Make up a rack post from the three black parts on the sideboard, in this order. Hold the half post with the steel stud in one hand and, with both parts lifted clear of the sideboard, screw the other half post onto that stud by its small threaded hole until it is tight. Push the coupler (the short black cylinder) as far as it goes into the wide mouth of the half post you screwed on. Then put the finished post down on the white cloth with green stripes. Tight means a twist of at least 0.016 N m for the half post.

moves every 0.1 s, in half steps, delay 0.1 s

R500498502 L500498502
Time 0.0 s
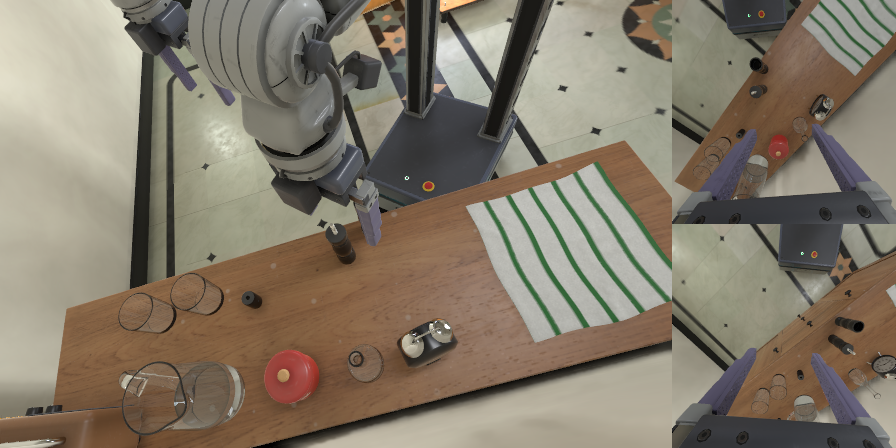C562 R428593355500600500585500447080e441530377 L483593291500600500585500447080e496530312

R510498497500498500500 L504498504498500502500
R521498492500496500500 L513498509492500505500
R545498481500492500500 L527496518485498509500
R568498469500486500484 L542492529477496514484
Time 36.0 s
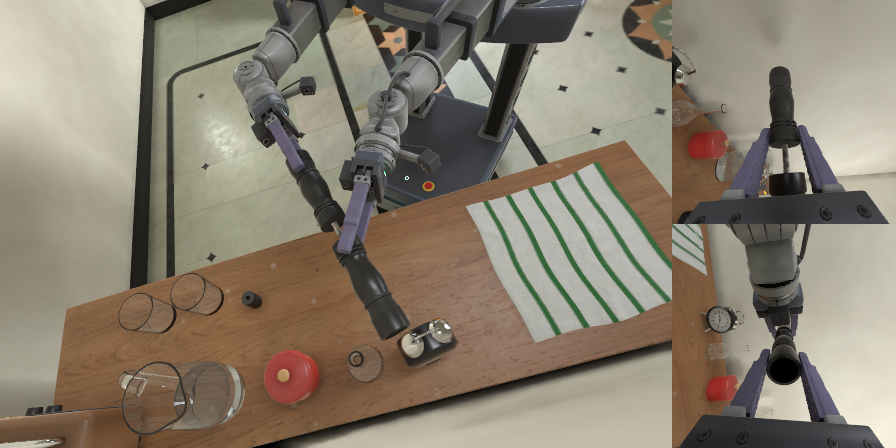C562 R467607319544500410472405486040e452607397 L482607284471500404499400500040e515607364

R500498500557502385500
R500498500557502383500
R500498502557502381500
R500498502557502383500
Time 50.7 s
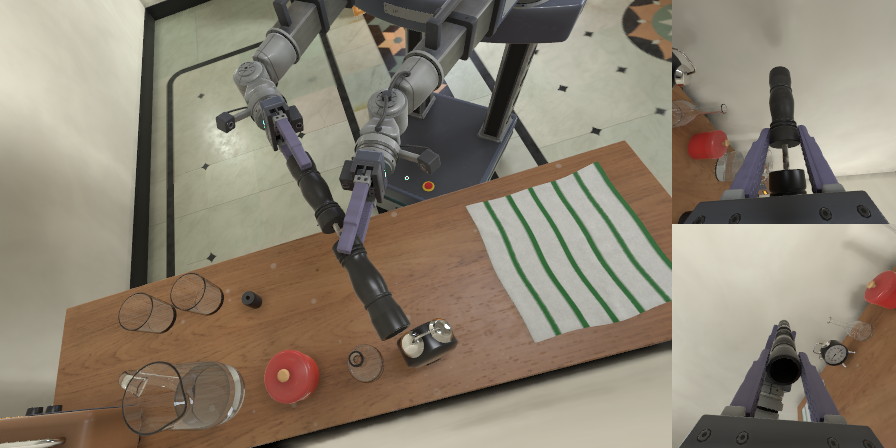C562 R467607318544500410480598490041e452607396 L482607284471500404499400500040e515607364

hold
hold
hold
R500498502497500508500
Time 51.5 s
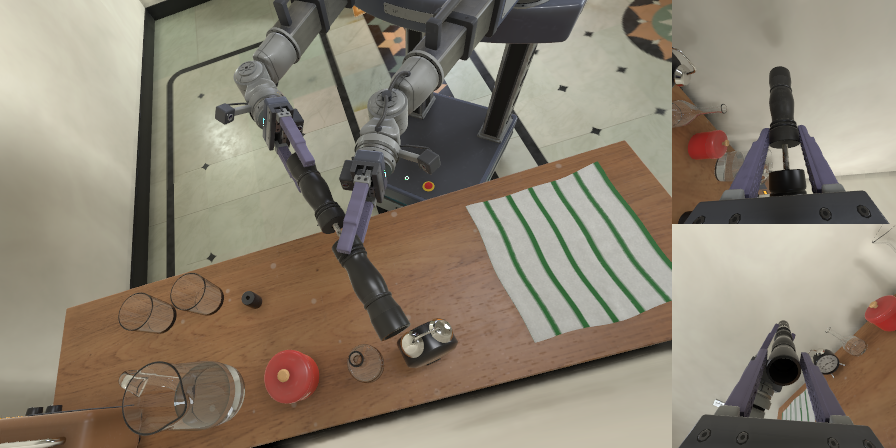C562 R467607318544500410453586477048e452607396 L482607284471500404499400500040e515607364

R500498502443500617500
R500498502443500619500
R500498500443500617500
R502498500443500615500
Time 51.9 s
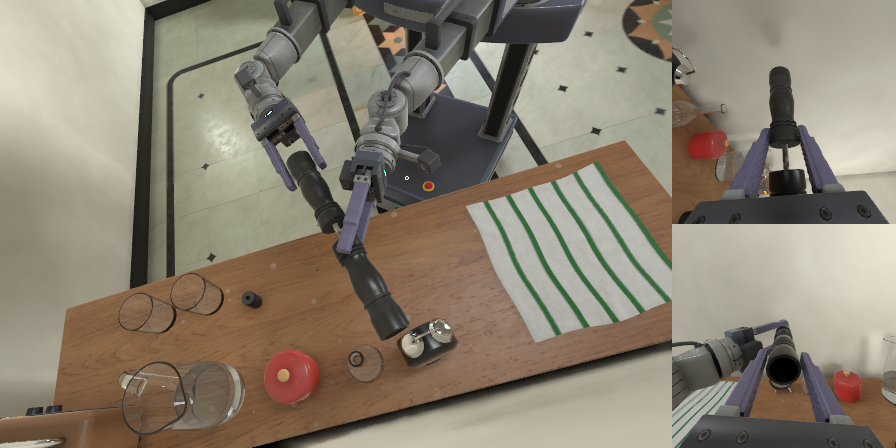C562 R467607318544500410411513457048e452607396 L482607284471500404499400500040e515607364

R500498500443500617500
R500498502443500617500
R500498502443500617500
R500498502443498617500
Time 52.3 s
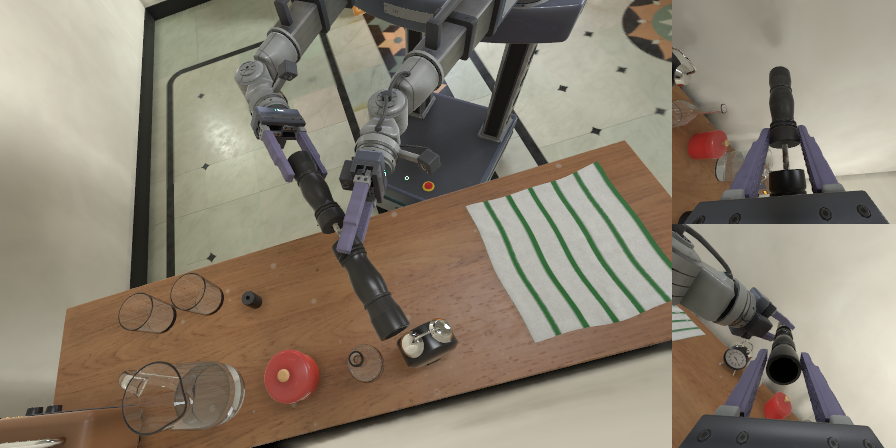C562 R467607318543500410435431469048e453607396 L482607284471500404499400500040e515607364

R500498500443500619500
R500498500443500617500
R502498502443500617500
R502498502445500617500
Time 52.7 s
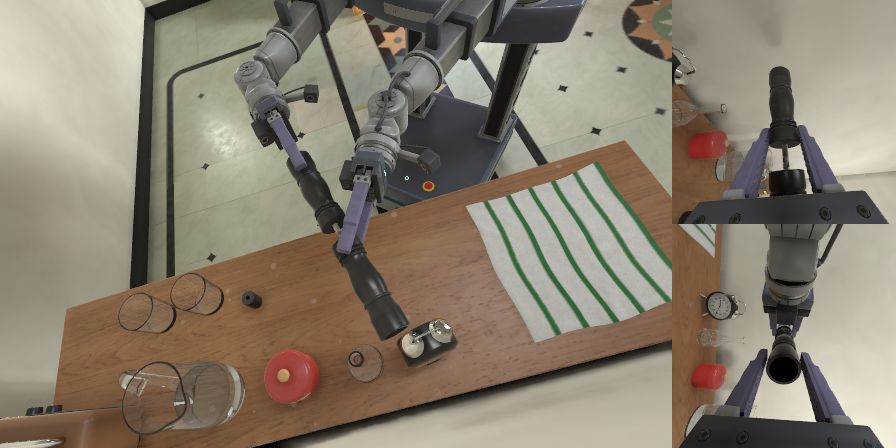C562 R467607318544500410509400504048e452607396 L482607284471500404499400500040e515607364

R500498502443500617500
R500498500445500617500
R500498500445500617500
R502498500445500615500
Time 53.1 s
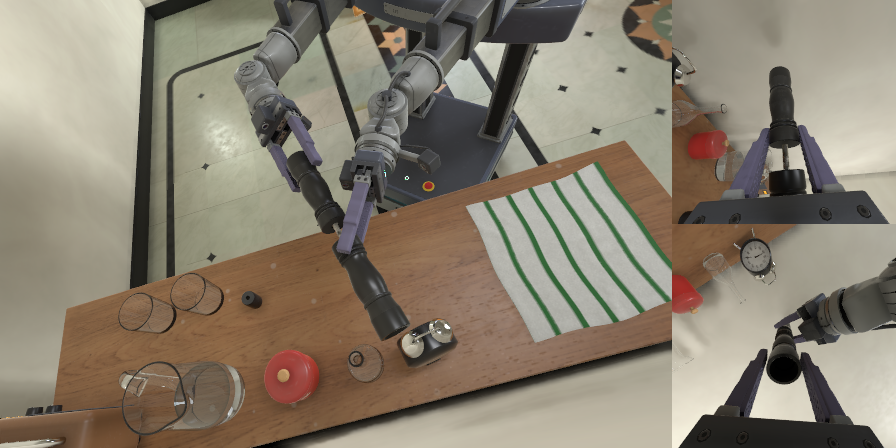C562 R467607318544500410576446537048e452607396 L482607284471500404499400500040e515607364

R500498502443500617500
R500498502443500617500
R500498502443500617500
R502498500443500617500
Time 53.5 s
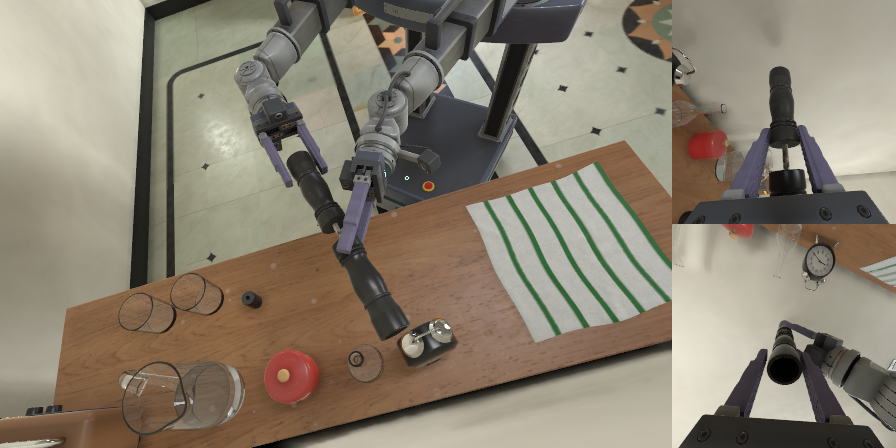C562 R467607318544500410586531541048e452607396 L482607284471500404499400500040e515607364

R500498500443500617500
R500498500446500610460
R500498502465500571460
R502498502486500529460
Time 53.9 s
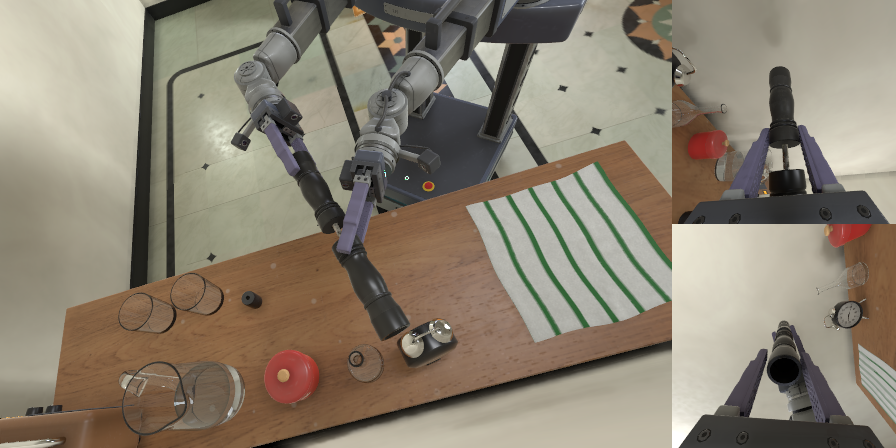C562 R467607318544500410532593516048e452607396 L482607284471500404499400500040e515607364

hold
R500498500500500500460
R500498500500500500490
R500498502500500500490
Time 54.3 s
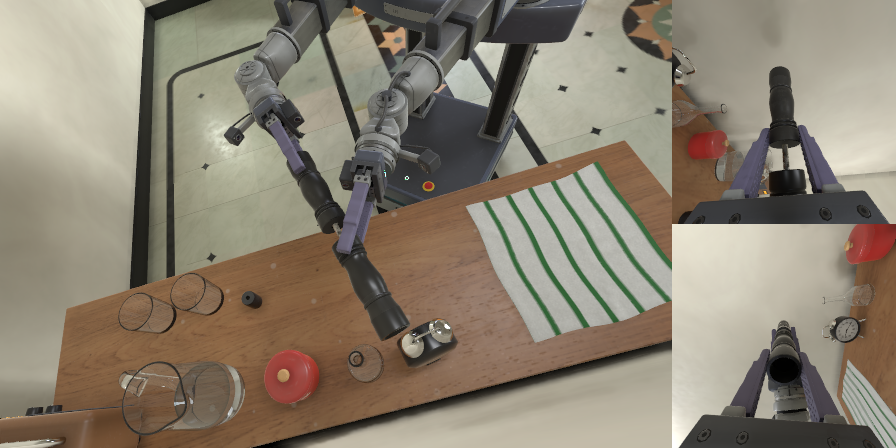C562 R467607318544500410520598510040e452607396 L482607284471500404499400500040e515607364

R500498502500500500490
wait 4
R500498500521500454500
R500498500543500410500
R500498500556500387500
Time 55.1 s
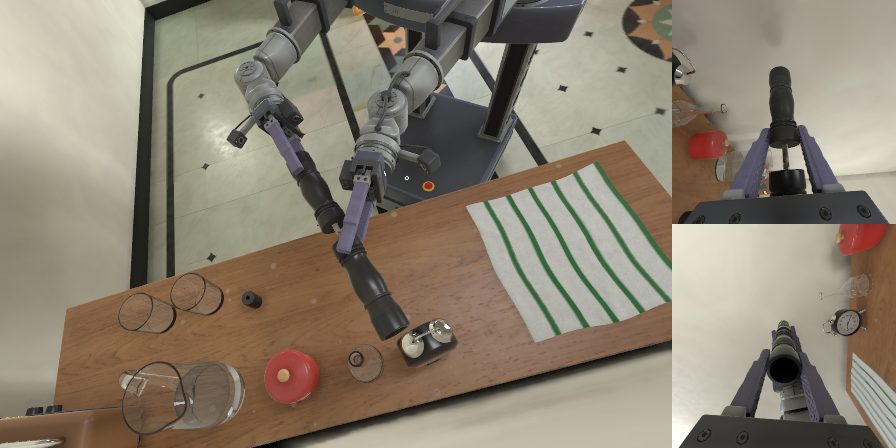C562 R467607318544500410538591519040e452607396 L482607284471500404499400500040e515607364

R500498502555500383500
R500498502557502383500
R500498502555502385500
R500498500555502383500
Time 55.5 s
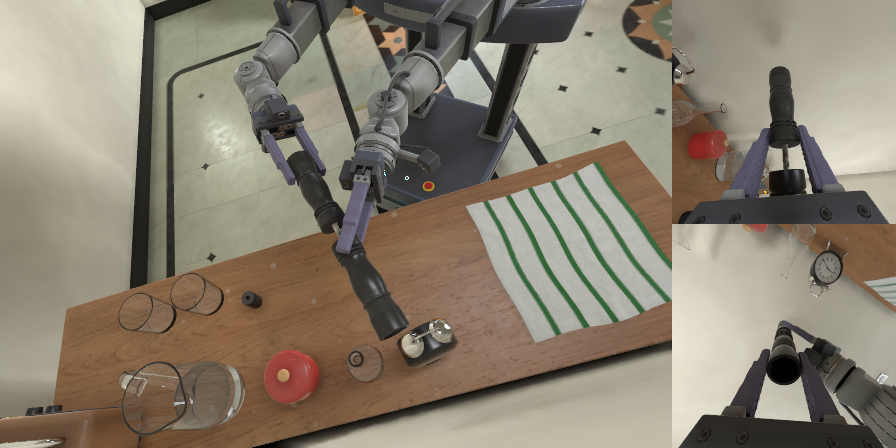C562 R467607318544500410587524543040e452607396 L481607284471500404499400500040e515607364

R500498500557502383500
R500498500557502381500
R500498500555502385500
R500498500555502385500
